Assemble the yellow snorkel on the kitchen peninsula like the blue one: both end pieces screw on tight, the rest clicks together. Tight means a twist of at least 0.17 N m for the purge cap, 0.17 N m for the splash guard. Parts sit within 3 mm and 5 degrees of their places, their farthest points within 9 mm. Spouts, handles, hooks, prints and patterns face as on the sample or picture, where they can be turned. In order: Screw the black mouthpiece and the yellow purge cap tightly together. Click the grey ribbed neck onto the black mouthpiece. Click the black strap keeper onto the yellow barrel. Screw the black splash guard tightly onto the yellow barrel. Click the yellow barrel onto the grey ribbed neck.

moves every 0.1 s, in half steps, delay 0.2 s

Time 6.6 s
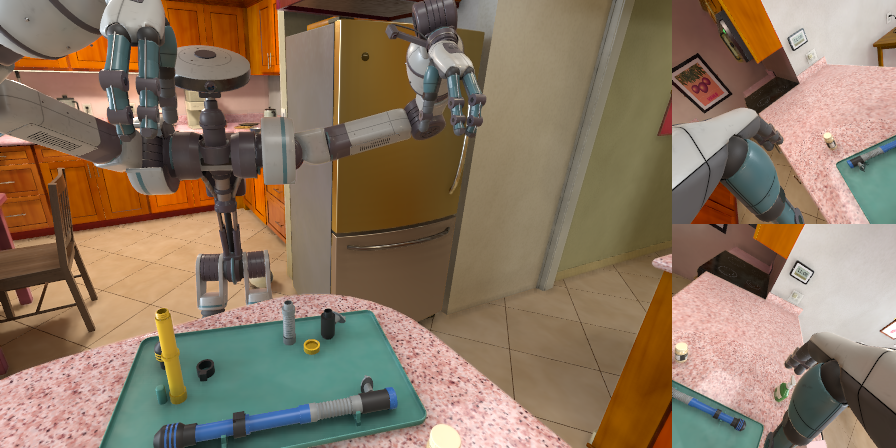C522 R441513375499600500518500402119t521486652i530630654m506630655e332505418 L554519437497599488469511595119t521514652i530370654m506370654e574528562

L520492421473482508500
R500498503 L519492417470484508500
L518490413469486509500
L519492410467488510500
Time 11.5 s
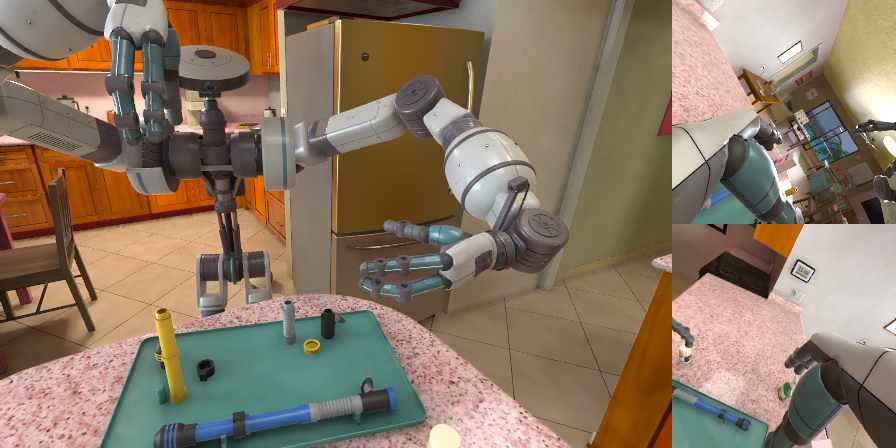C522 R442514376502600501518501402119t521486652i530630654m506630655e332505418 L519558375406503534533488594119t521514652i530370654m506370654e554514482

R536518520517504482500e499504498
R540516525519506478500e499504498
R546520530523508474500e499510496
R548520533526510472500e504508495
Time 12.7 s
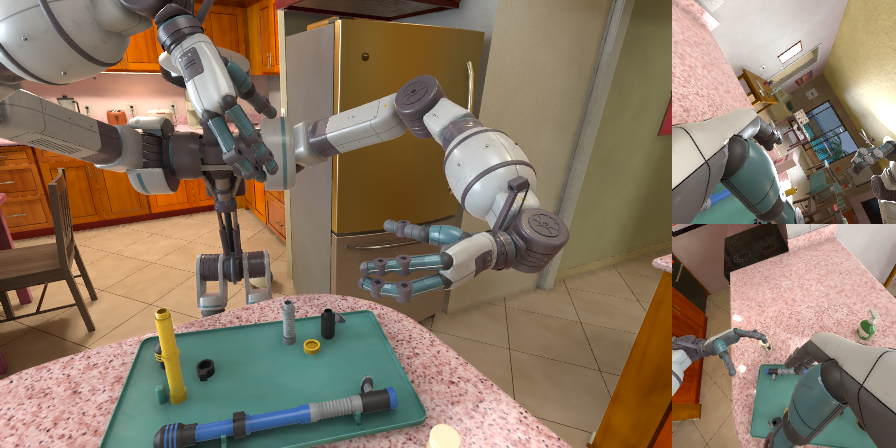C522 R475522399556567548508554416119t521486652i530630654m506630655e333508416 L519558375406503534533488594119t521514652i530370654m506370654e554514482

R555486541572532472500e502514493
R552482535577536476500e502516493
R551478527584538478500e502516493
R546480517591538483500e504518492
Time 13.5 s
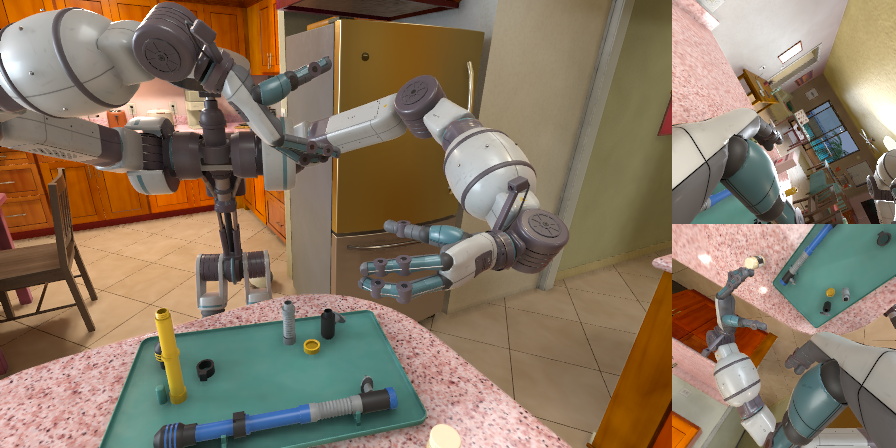C522 R498512411592488537510599507119t521486652i530630654m506630654e335514413 L519558375406503534533488594119t521514652i530370654m506370654e554514482

R531498471608538500500e502518493
R528508468611536503500e505518494
R526516468612534505500e508514494
R522524470612532507500
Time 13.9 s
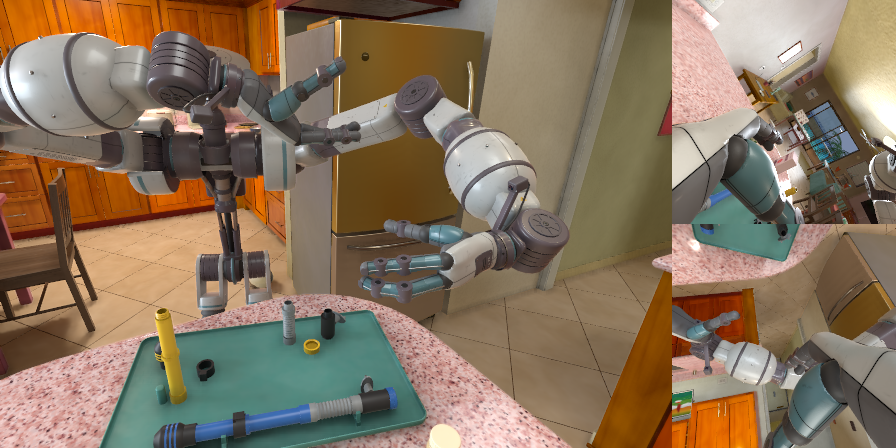C522 R505510405597475493522569569119t521486652i530630654m506630654e336516412 L519558375406503534533488594119t521514652i530370654m506370654e555514482

R520532474610528509500
R521530481610526509500
R523534487613526509500
R525538493613526509500
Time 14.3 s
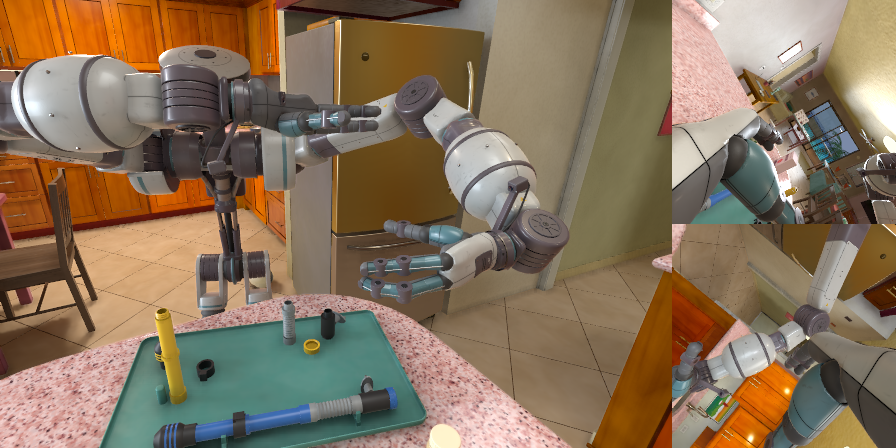C522 R509516398592501461539503592119t521486652i530630654m506630654e338518411 L519558375406503534533488594119t521514652i530370654m506370654e554514482

R529540498611528510500
R531542504606530509500
R532544508594534511500
R527550509577536511500
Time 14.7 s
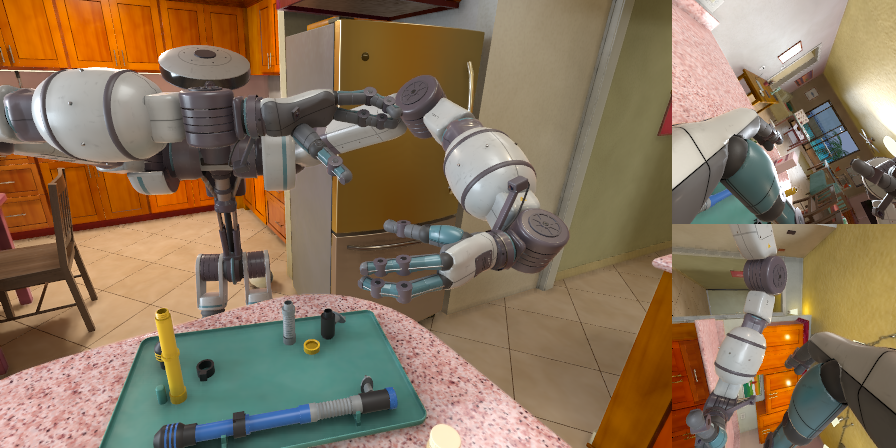C522 R514525396582542461557442558119t521486652i530630654m506630654e342518410 L519558375406503534533488594119t521514652i530370654m506370654e554514482

R521548511561534514500e531510494
R512550516548532516500e529510495
R507550520539530521500e528506496
R501550524533528523500e529504498
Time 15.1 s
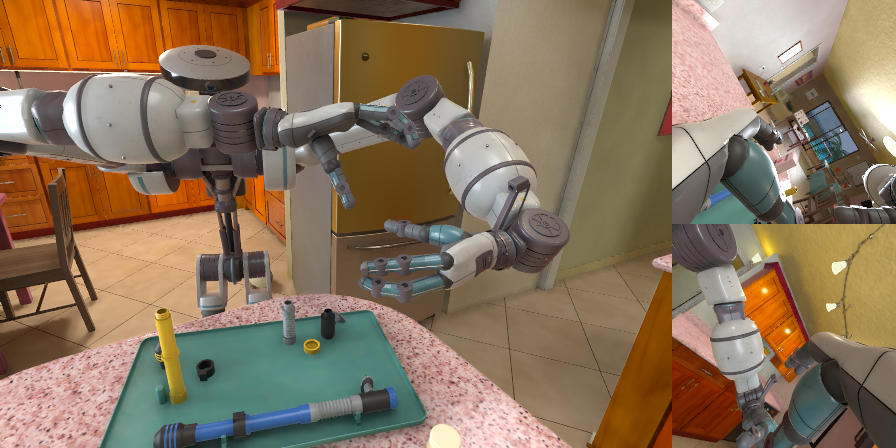C522 R519536399568567472571430507119t521486652i530630654m506630654e348518410 L520558375406503534533488594119t521514652i530370654m506370654e554514482

R495554529528526524500e529504498
R490552530526524523500e527500499
R484552532525522526500e524500499
R481552535524522527500e526500500
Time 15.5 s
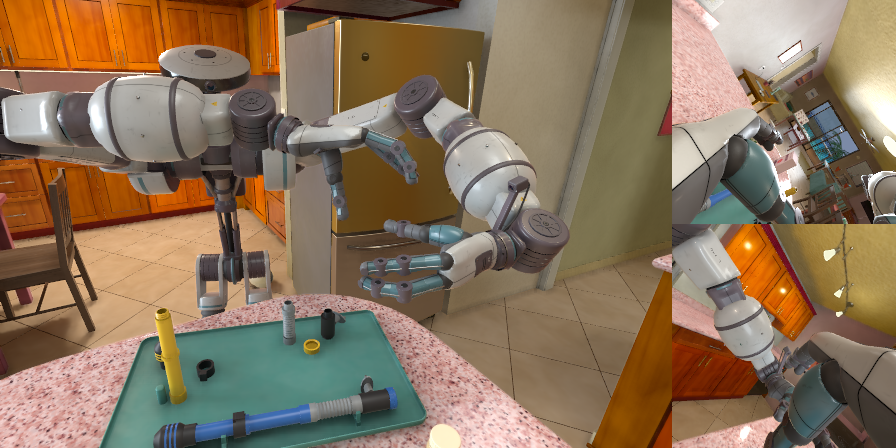C522 R518547404551583477580444477119t521486652i530630654m506630654e354520409 L519558375406503534533488594119t521514652i530370654m506370654e554514482

R478548537520520525500e524498502
R475544540518516524500e521498501
R472544539517514525500e520502500
R472536536516514523500e521500501
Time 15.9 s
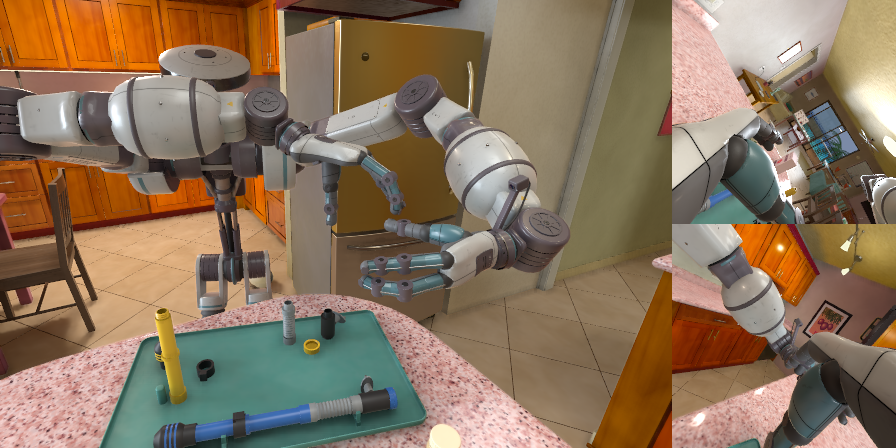C522 R513558411533593485583464457119t521486652i530630654m506630654e359520409 L520558375406503534533488594119t521514652i530370654m506370654e554514482

R473530534513512523500e520496503
R473530534511510521500e518500501
R475526530510508520500e516500501
R477518526508508517500e514496502
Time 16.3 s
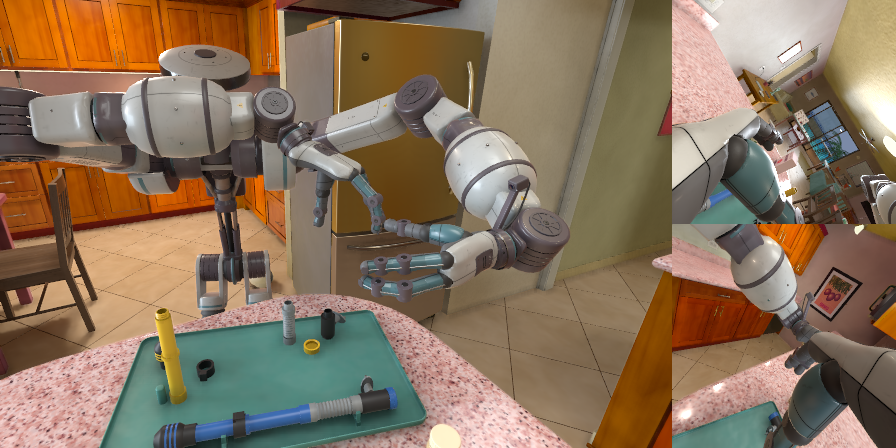C522 R506566419517598493583482447119t521486652i530630654m506630654e362520409 L519558375406503534533488594119t521514652i530370654m506370654e554514482

R479516521507506515500e511498501
R482516519505506514500e510502500
R485508517504504512500e511500501
R490508513503502508500e506500501
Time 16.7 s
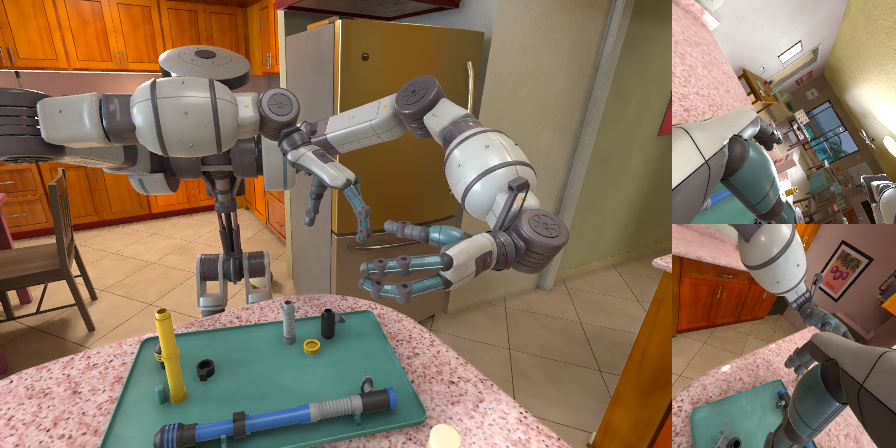C522 R501571424505600498581495442119t521486652i530630654m506630654e364521409 L519558375406503534533488594119t521514652i530370654m506370654e554515482

R493506508502502506500e503500500
Re503498500
hold
hold
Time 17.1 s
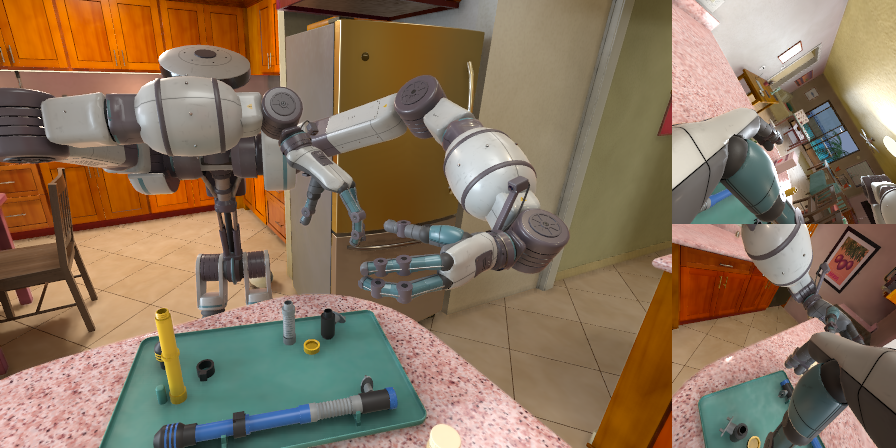C522 R499572427500600500580500440119t521486652i530630654m506630654e366521409 L519558375406503534533488594119t521514652i530370654m506370654e554514482

hold
hold
R500526500t500503501i500497501m500496500
R500556500t500506501i500493501m500493500
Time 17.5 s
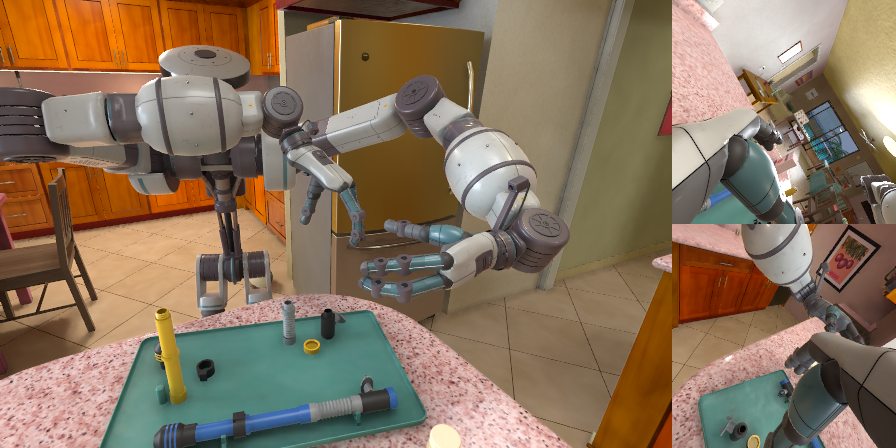C522 R499572427500600500580500440119t521486652i530630654m506630654e366521409 L520558375406503534533488594119t521514652i530370654m506370654e554514482

R500588500t500510501i500490501m500490500e500544487
R502606499500498500500t500511501i500490500m500489500e503550488
R502614499t500511500i500490500m500489500e505558486
R500616500t500511500i500490500m500489500e507564487
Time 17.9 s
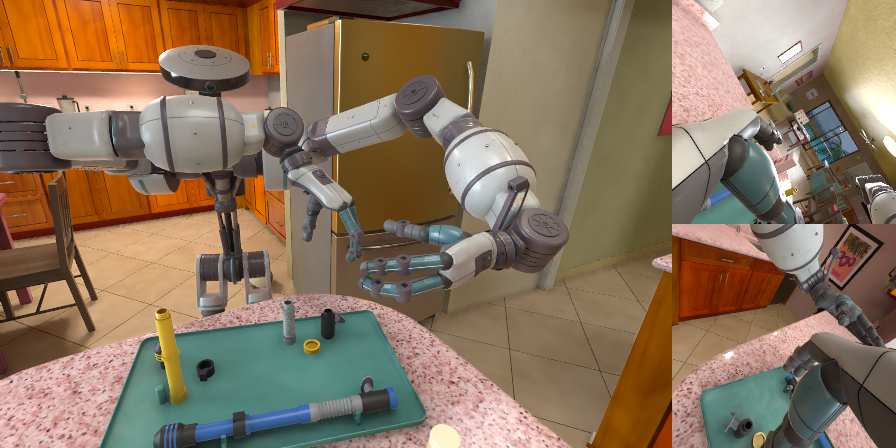C522 R499584427500600500580500440106t522494653i530621655m506622654e367526408 L519558375406503534533488594119t521514652i530370654m506370654e554514482

R500614500t500510500i500489500m500489500e507566490
R500608500t500510500i500489500m500489500e507562492
R500590500t500511500i500489500m500489500e506552495
R500568500t500510500i500490500m500490500
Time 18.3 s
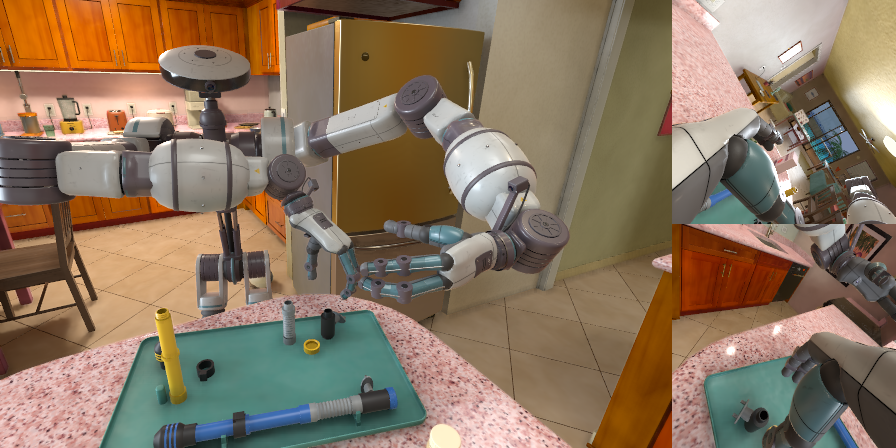C522 R499608427500600500581500441080t522507653i530608655m506608654e368539405 L520558375406503534533488594119t521514652i530370654m506370654e555514482

R500534500t500508500i500496500m500495500
Rt500502500i500497500m500496500
Rt500502500
Rt500503500i500495500m500497500
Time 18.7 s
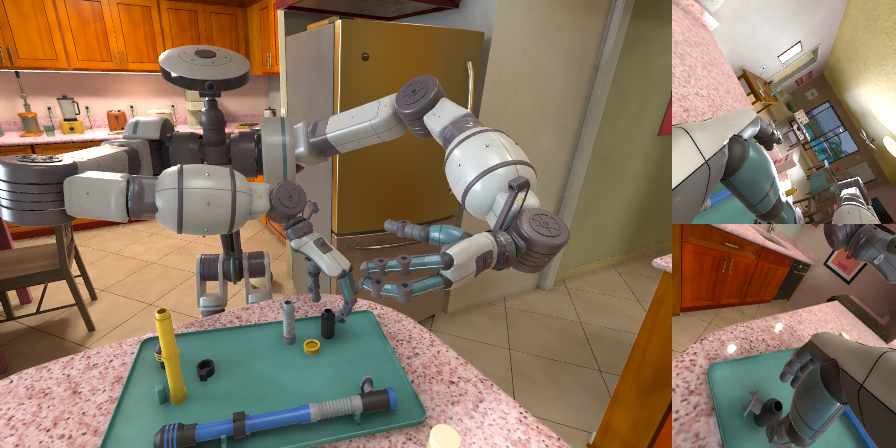C522 R499619427500600500581500441059t522518653i530598655m506598655e369547404 L520558375406503534533488594119t521514652i530370654m506370654e554514482

R500502500t499500500i500498500
R500510500t500503500i500496500m500496500
R498520501t500504500i500494500m500495500
R498526501t500505500m500495500
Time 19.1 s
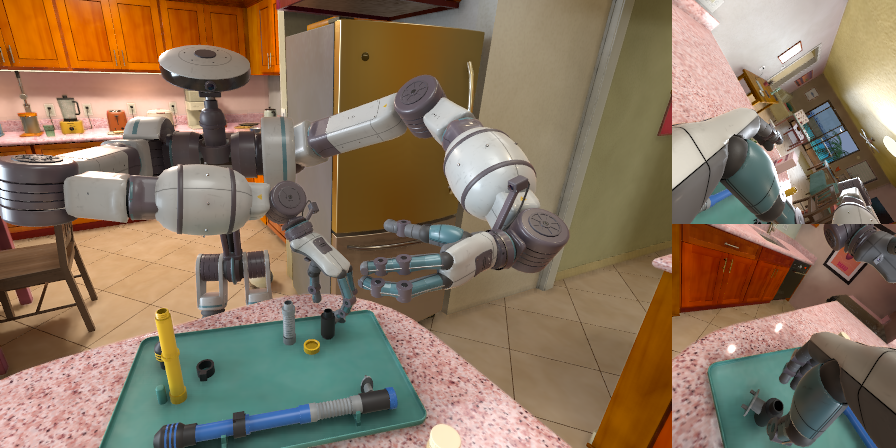C522 R499619427500600500581500441054t521520653i530594655m506595654e369547404 L519558375406503534533488594119t521514652i530370654m506370654e554514482

R500526500t500505500i500494500m500495500
R500526500t500505500i500494500m500495500
R500526500t500505500i500494500m500495500
R500526500t500505500i500494500m500495500e503510500
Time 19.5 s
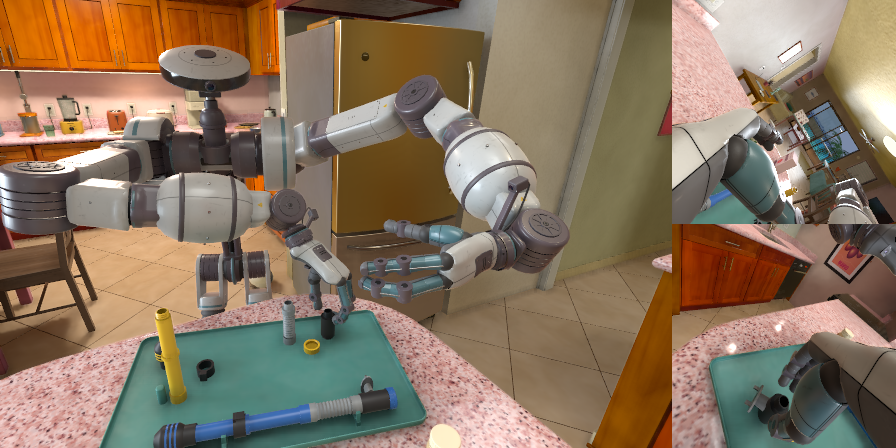C522 R499624427500600500581500441044t522524654i530588655m506590654e369551404 L519558375406503534533488594119t521514652i530370654m506370654e554514482

R500522500t500505500i500494500m500495500
R500514500t500505500i500494500m500495500
Rt500506500i500494500m500495500
Rt500500499i500499500m500495500
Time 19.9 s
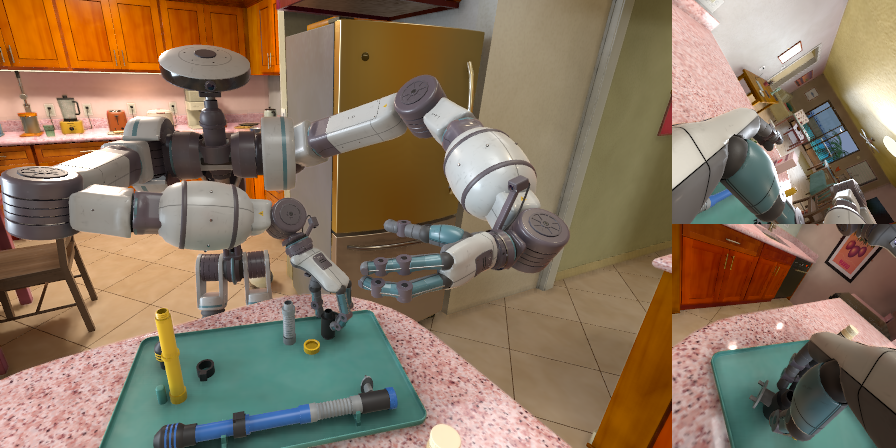C522 R499629427500600500581500441031t522530654i530580655m506583654e370553404 L520558375406503534533488594119t521514652i530370654m506370654e554514482

Ri500500499m500495500
Rt501514497i500490497m500497499
Rt502528493i500482494m500494497
Rt502526493i500484495m500495497
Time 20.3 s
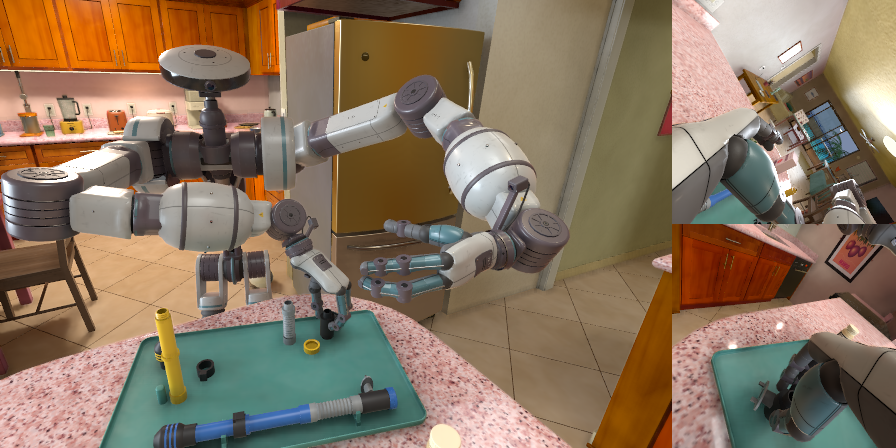C522 R499630427500600500581500441028t522530653i530579655m506579655e370554404 L519558375406503534533488594119t521514652i530370654m506370654e554514482

Rm500493497
Rt502525492i499484494m501492496
Ri499483494m501491496
R499496498t502526492i499482494
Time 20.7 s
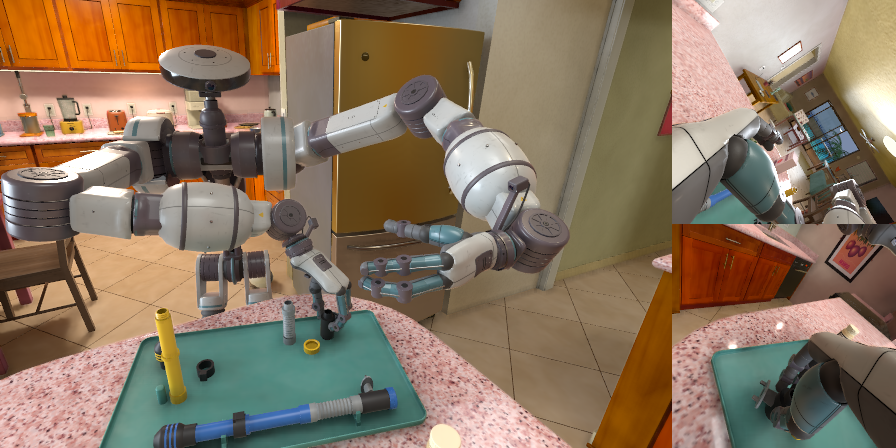C522 R499630427500600500581500441023t522535653i531576654m505580655e370554404 L519558375406503534533488594119t521514652i530370654m506370654e554514482

R499478498500504500500m500490496
R498460497500510500500t502527491
R490450487500520500500t503528491i498482493
R482456476500530500500i498482493e496468501
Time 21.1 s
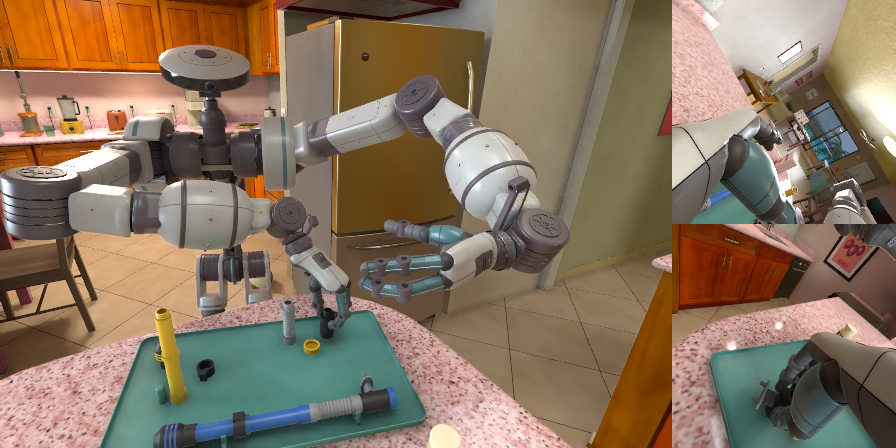C522 R499627427500600500579500439022t521534653i531575655m505580654e369553404 L519558375406503534533488594119t521514652i530370654m506370654e554514482

R472466464500536500500t503529491i498481493m501489496
R467478457498536501500t504531489i499480492
R469498456500536503500t504533488i499479491m502488495
R475514464501534502500t504534488i499478491
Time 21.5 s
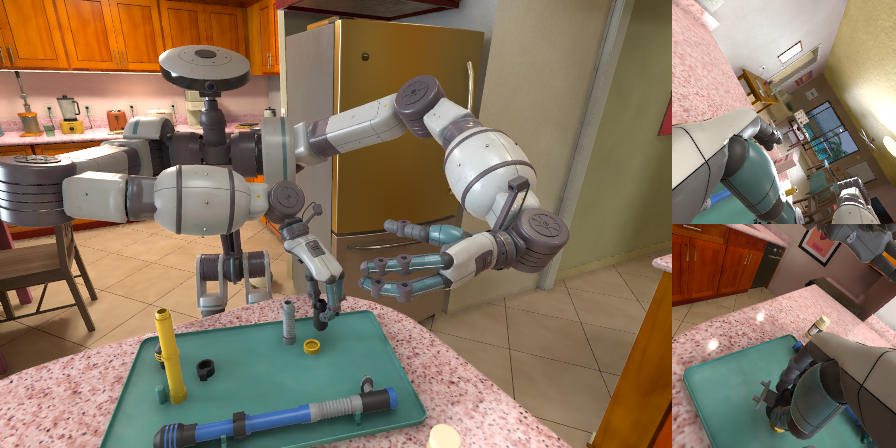C522 R494619421500600500565500424022t521535653i530575654m505579654e368548404 L520558375406503534533488594119t521514652i530370654m506370654e554514482

R486530478500526500500
R493534490498518501500e513512500
R499524498498510501500
hold
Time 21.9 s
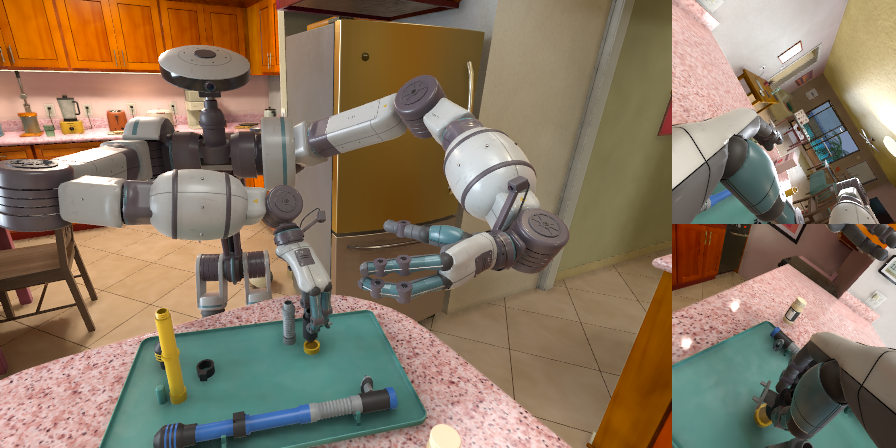C522 R490622415500600501547500412022t521535653i530575654m506580654e367549404 L519558375406503534533488594119t521514652i530370654m506370654e554514482

hold
hold
R500504500
R501506502500500497500
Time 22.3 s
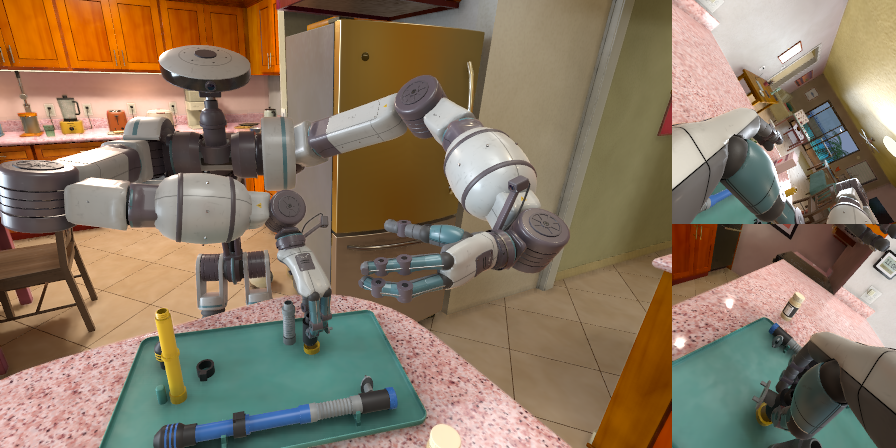C522 R490624415500600500545500411022t521535653i530575654m506580654e368550404 L520558375406503534533488594119t521514652i530370654m506370654e554514482

R502508506
R502506506499500496500
R501510504
R500514500
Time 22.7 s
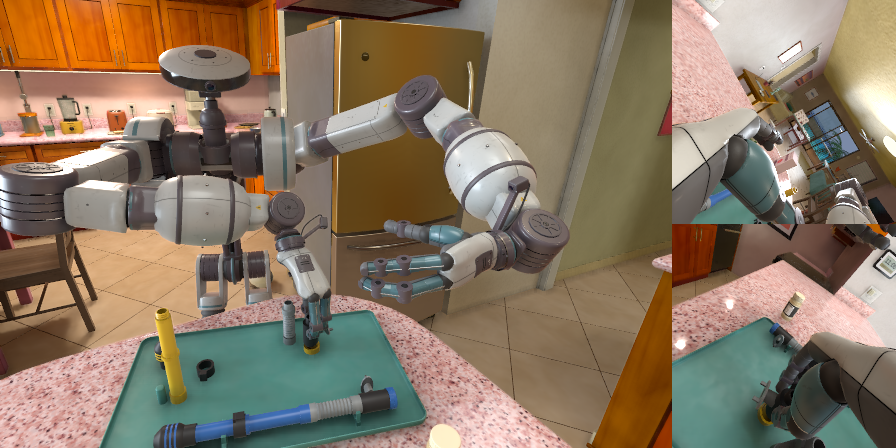C522 R490625416501600500545500411022t521535653i530575654m506580654e368551404 L519558375406503534533488594119t521514652i530370654m506370654e554514482

R500516500
R500514500500502500500
R500512500500514500500
R500512500501530502500t506534488e531508504
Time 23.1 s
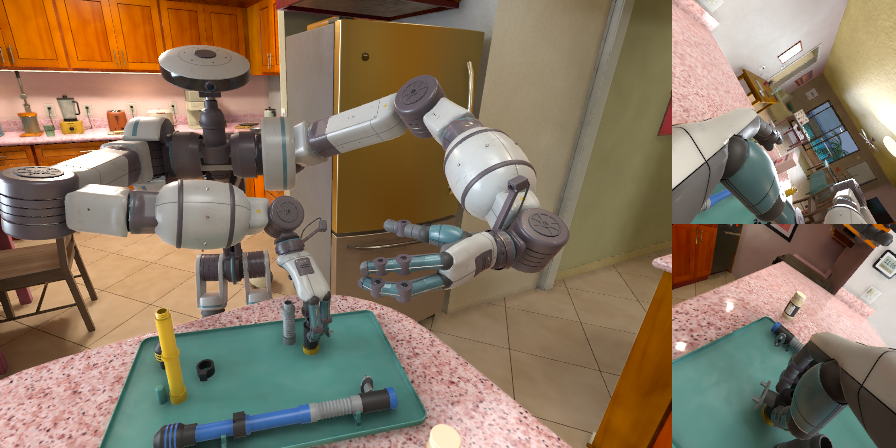C522 R490627416502600500545499411022t521535653i530575654m506579654e368553404 L519558375406503534533488594119t521514652i530370654m506370654e554514482

R500512497501548502500e550510507
R500512497501564502500e565516508
R499512498500572500500e573526512
R499512498501572502500e575522515
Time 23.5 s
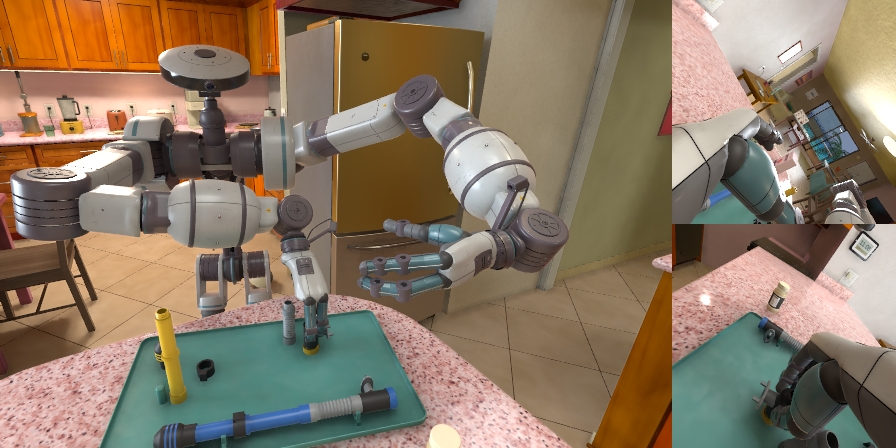C522 R490627415503600500522499402022t522535653i530575654m506579654e373554405 L519558375406503534533488594119t521514652i530370654m506370654e554514482

R499512498500572503500e573512519
R497512500500574503500e570518519
R498512501500574503500e563532520
R498512501501572502500e560524519
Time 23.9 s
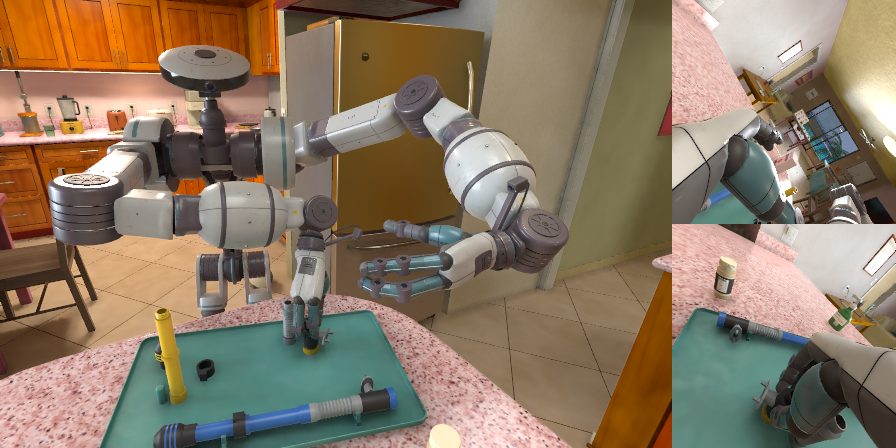C522 R490628415503600499478500403022t522534653i530574654m506579653e387557407 L519558375406503534533488594119t521514652i530370654m506370654e554515482

R499510498501572502500t503534488m500490497e559486520
R499510498501570502500e554460521
R498510501501560502500e545464519
R498510501501544502500e531478514
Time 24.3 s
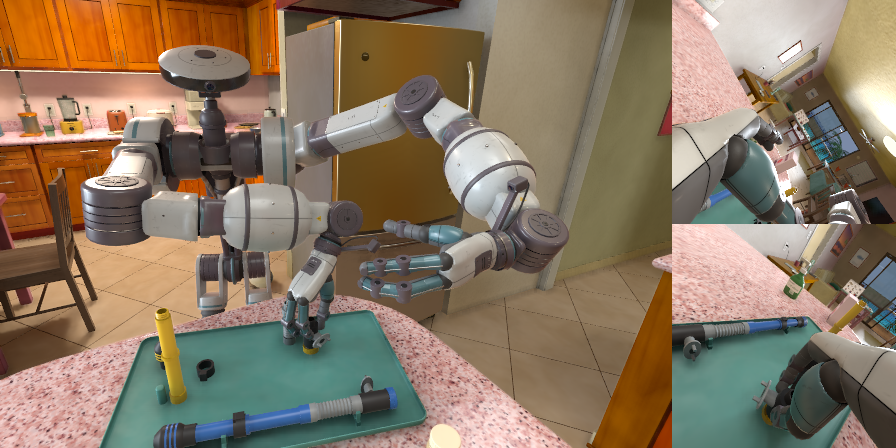C522 R490628414502600498428500430022t522535653i530574654m506579654e398559411 L519558375406503534533488594119t521514652i530370654m506370654e554515482

R498510501501524502500e518492507
hold
R500510500500502500500
hold
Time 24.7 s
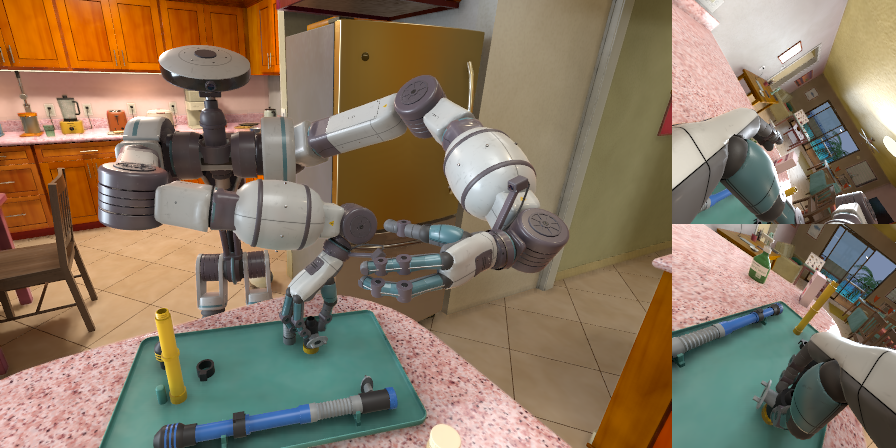C522 R489628414500600498413499451021t522535653i530574654m505579654e405552414 L519558375406503534533488594119t521514652i530370654m506370654e554514482

hold
R500496500500488500500 Lt500499500i500501500m500502500
R500482500500476500500 Lt500495501i500505501m500505500
R499474498500456500500 Lt500492501i500508501m500509500
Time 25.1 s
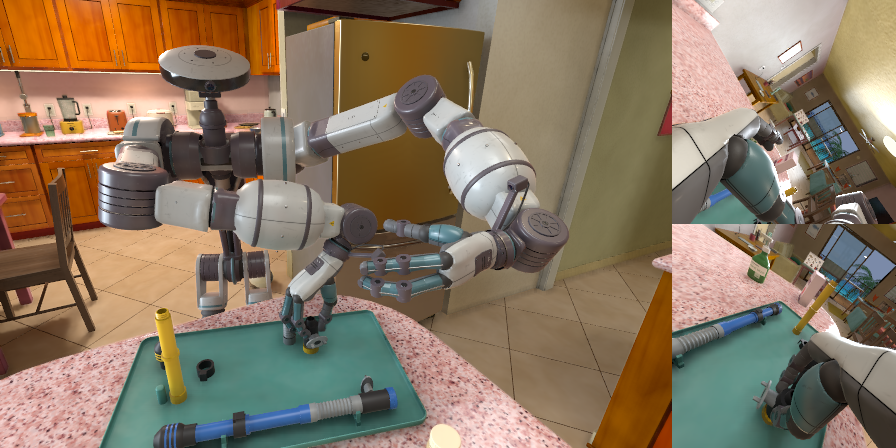C522 R489628414500600497413499451022t522535653i530574654m505579654e405552414 L519558375406503534533488594119t521514652i530370654m506370654e555514482

R496470498502438499500m501489496e456472486 Lt500490501i500510501m500510500
R493472498502428499500e441484480 Lt500489500i500510500m500511500
R491476495500426500500 Lt500489500i500510500m500511500
R491478492500426500500e432452484 Lt500489500i500510500m500511500
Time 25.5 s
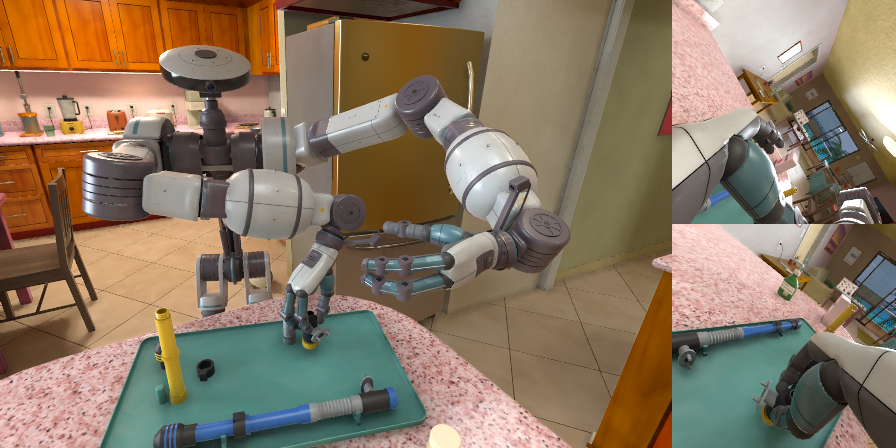C522 R489623414501600498435499424022t522535653i530574654m505579654e400547412 L520558375406503534533488594103t522504653i530381655m506380654e555514482

R491478489500426500500e426440486 Lt500494500i500504500m500505500
R493476490502426499500e416458486 Lt500494500i500504500m500505500
R488480491502426499500e405492482 Li500504500m500504500
R486478488502426499500e401498483
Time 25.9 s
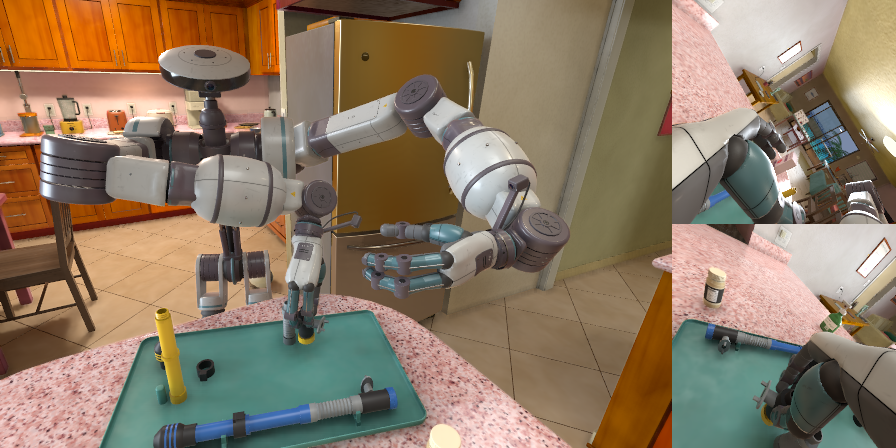C522 R488618412501600498482499402022t522535653i530574654m505579654e387539409 L520558375406503534533488594082t522493653i530391655m506391654e554514482

R485482487502426499500e399496487 Lt500493500i500503500
R486482485503426498500e400496491 Lt500499500i500500499
R489478486503426498500e402498495
R489482489503426498500e409504497
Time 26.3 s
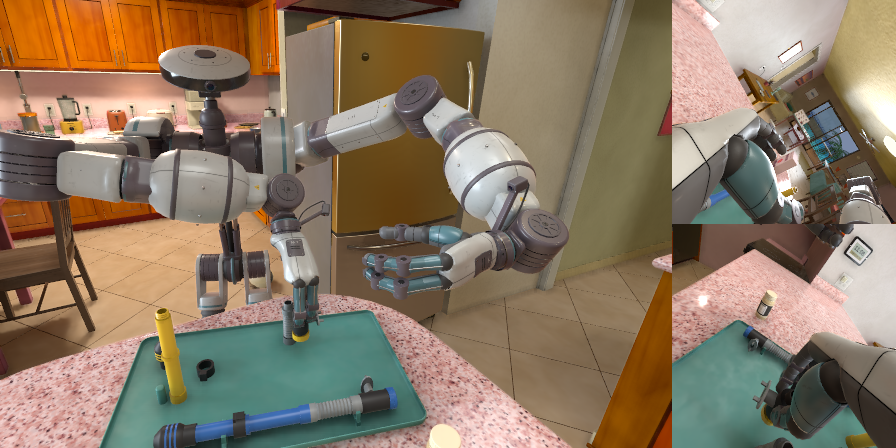C522 R485614410501600500534499406022t522535653i530574654m505579654e368537406 L519558375406503534533488594073t522488653i530395655m506394654e554515482

R489484489502428499500e419508499
R489482486500428497500m501488495e427506503 Lt500501500i500501501
R490482487503428498500e440506504
R489488489504430499500e454512503
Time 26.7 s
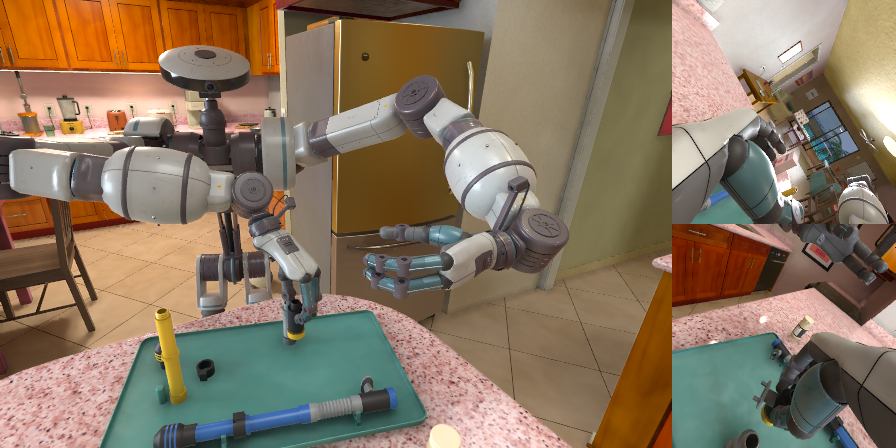C522 R483610408500600500576500435022t522535653i530574654m505579654e351536405 L519558375406503534533488594074t522489653i530394654m506394654e555514482

R491486489503434498500e467520500
R491486489503434498500
R493488490504436499500
R493486490503434500500e504568492
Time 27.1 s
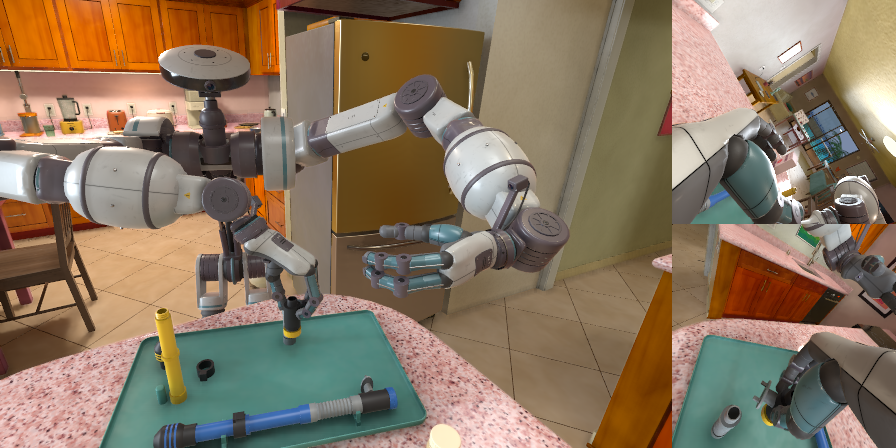C522 R481607406500600501598500479021t522535653i530574654m505579654e342537406 L519558375406503534533488594074t522489653i530395655m506394654e554514482

R493484490503430500500
R490486490503428500500
R490484490503426500500
R491484492501426502500e556532494
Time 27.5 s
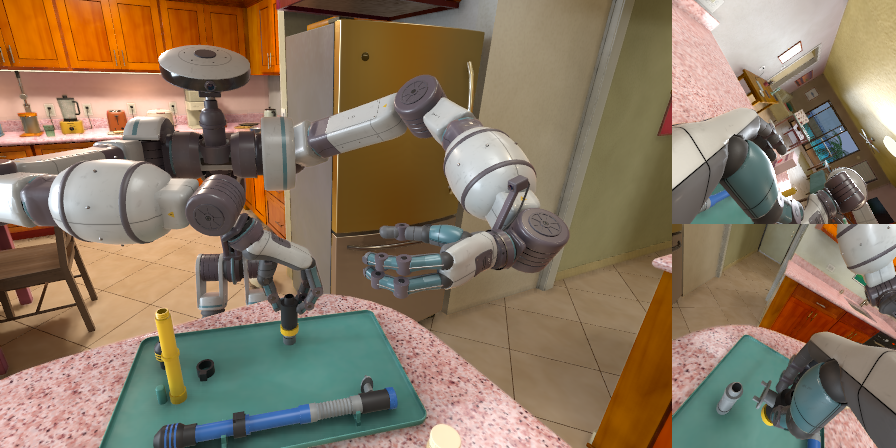C522 R479604404500600501596500526021t522535653i530574654m505579654e342549404 L519558375406503534533488594074t522489653i530395655m506394654e554514482

R491486492501426502500e568518496
R491484492502426503500e574508498 L495508504
R491484492502426503500e578504500 L482526506
R491484492501424502500e582496502 L466550511
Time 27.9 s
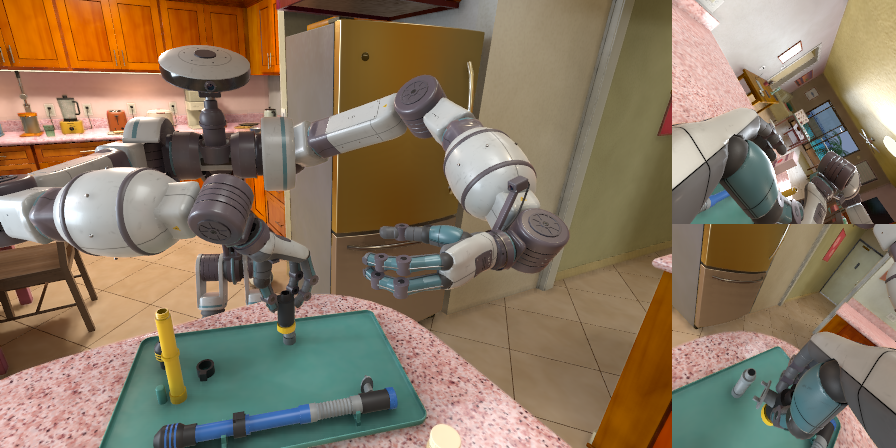C522 R476601402500600500571500571021t522535653i530574654m505579654e351557403 L519558375406503534533488594074t522489653i530395655m506394654e554514482

R490482490500424503500e581490503 L454570515502500499500
R490480490500426503500e580482506 L445578520
R490482493501426504500e576466510 L440586521
R488480491500426503500e568434513 L439584519
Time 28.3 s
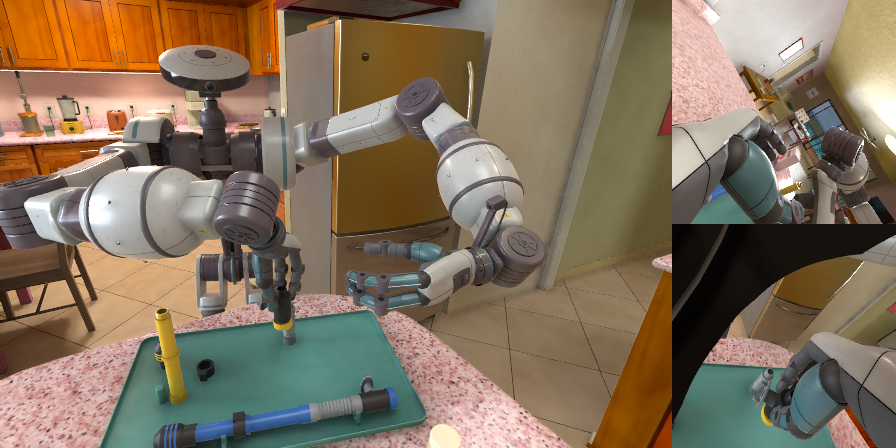C522 R474598400500600500525500597021t522535653i530574654m505579654e366557404 L512569378406504534533487594074t522489653i530395655m506394654e555516482

R490478490498426504500e562408518 L439586519
R489478489498426504500e558400523 L439586522502500499500
R486478488500426503500e554400527 L439586522
R485474487498426501500e542408528 L434576523
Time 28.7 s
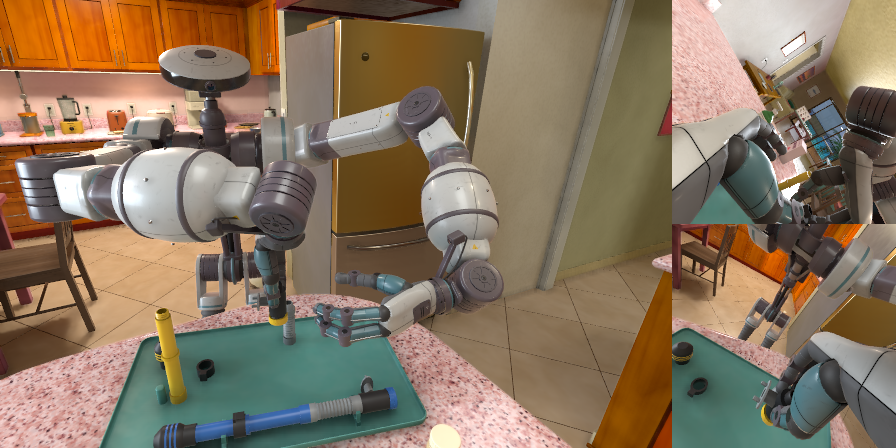C522 R472594398499600499474501596021t522535653i530574654m505579654e378546406 L499586382406503534533487593074t522489653i530395655m506394654e556521480

R485474487498428501500e536410530 L424562526
R484478489498436501500e528416529 L422542527
R487478490498448501500e521430527 L436518522
R490484493498466501500e515452519 L458504515
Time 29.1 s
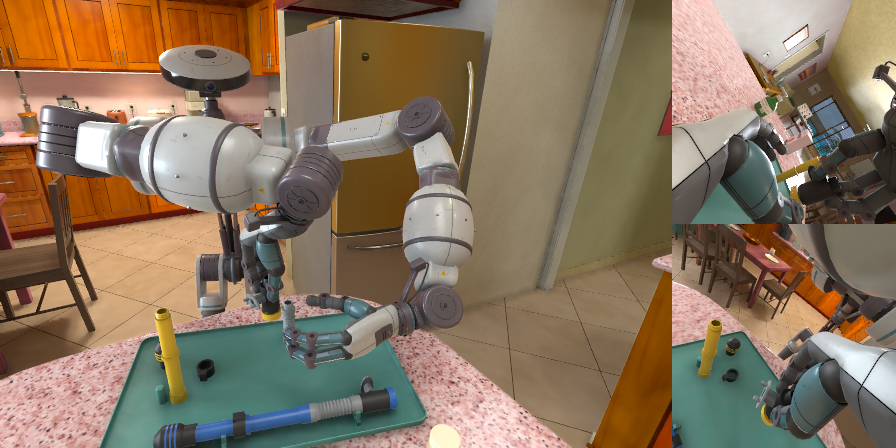C522 R469590395500600499429501571021t522535653i530574654m505579654e387528411 L485601387406503534534487593074t522489653i530395655m506394654e556526477

R496492498500484503500 L480500507
hold
R502500496498500501500 L503502498
hold
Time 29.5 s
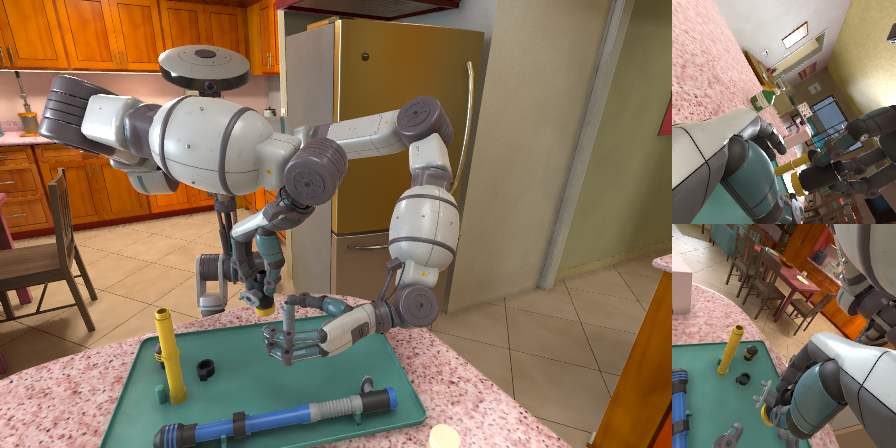C522 R467588394499600499416500555021t522535653i530574654m505579654e389517415 L477603390406504534533487593074t522489653i530395655m506394654e555526477

hold
L487496510t500497500i500502500m500503500
L476492518t500493500i500505500m500507500
L472494519t500490500i500509500m500510500
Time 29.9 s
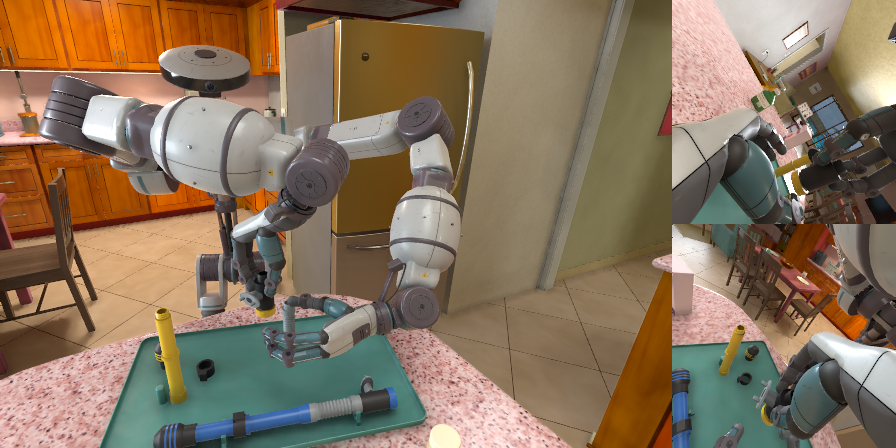C522 R467588393499600498416500555021t522535653i530574654m505579654e390517415 L478603389406504534533487593074t522489653i530395655m506394654e556526477

L471496515t500488500i500511500m500511500
R500500500 L471500512499500498500t500490500i500511500m500511500
L475500510t500491500i500511500m500511500
L484500505t500491500i500511500m500511500
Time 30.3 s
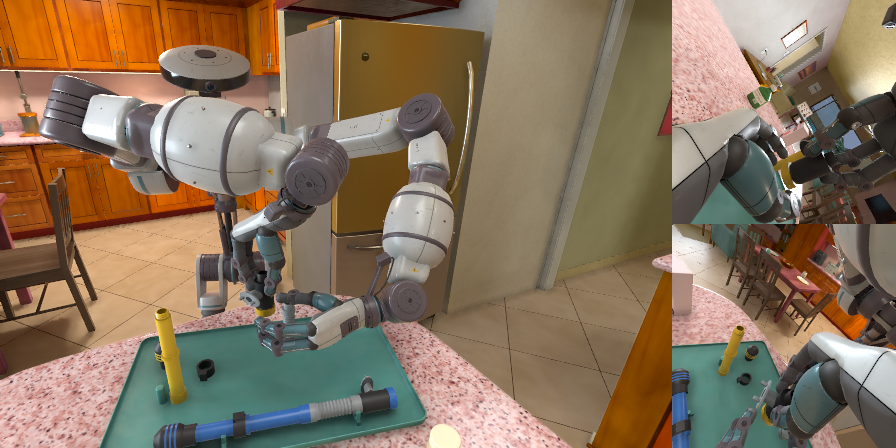C522 R467587394499600498416500555021t522535653i530574654m505579654e390517415 L472601393406504534533487593053t522478653i530405655m506406655e556525478

Lt500491500i500511500m500511500
L500500500t500491500i500512500m500511500
Lt500497500i500503499
Lt501490497i500510496m500501498
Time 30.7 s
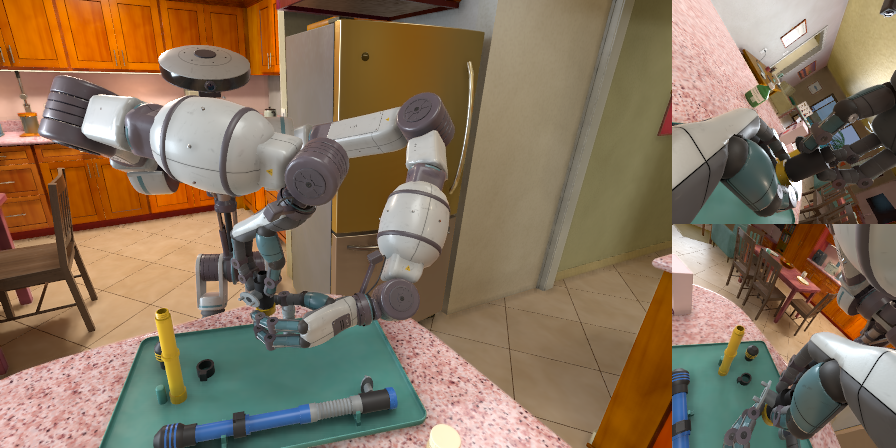C522 R467587394499600498416500555021t522535653i530574654m505579654e390517415 L469601394406505534533487593031t522469653i530416655m506419655e556524478

Lt502477493i500518494m500502497
Lt503467488i499524491m500505496
Lt503469489i499524492
Ri499480492m502487494 Lt504470489i499527491m500506498
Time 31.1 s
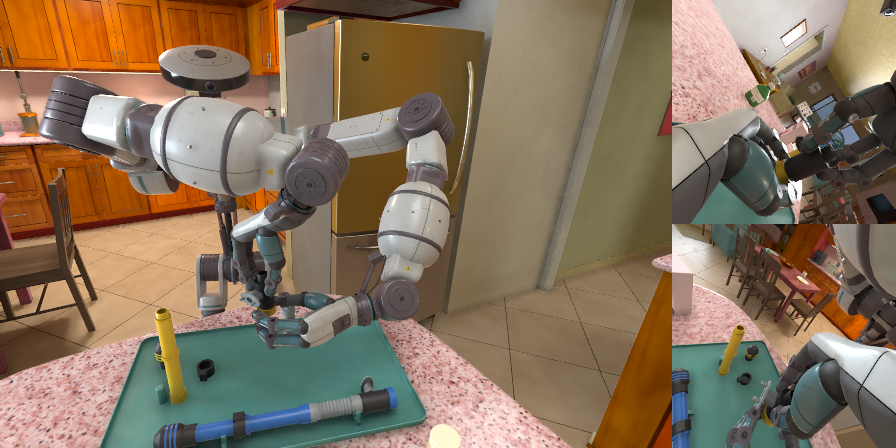C522 R467587394499600498416500555021t522535653i530574654m505579654e390517415 L469602394406505534533487593024t522466653i530417655m506424652e556524478

Lt505471490
Li499528491
Li499529490
hold
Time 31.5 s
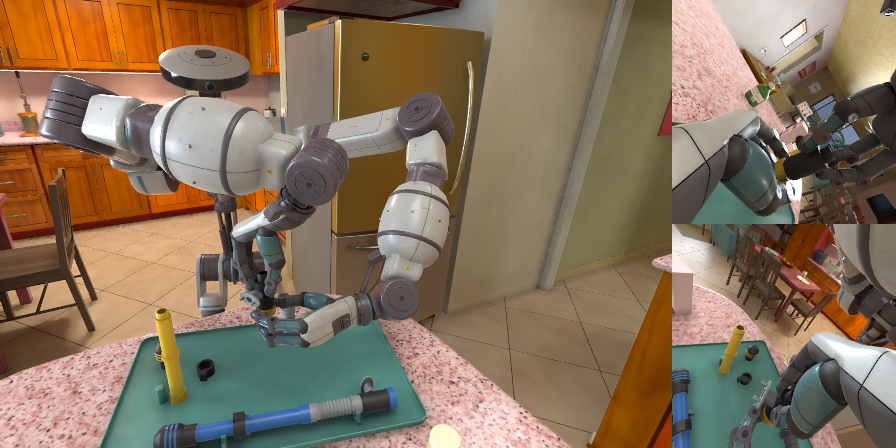C522 R467587394499600498416501555022t522535653i529574654m506579654e390517415 L469602394406505534533487593019t520463652i531416655m506431650e556524478

hold
R498500501502516499500e491514492
R498500501502534499500
R496500501504556499500
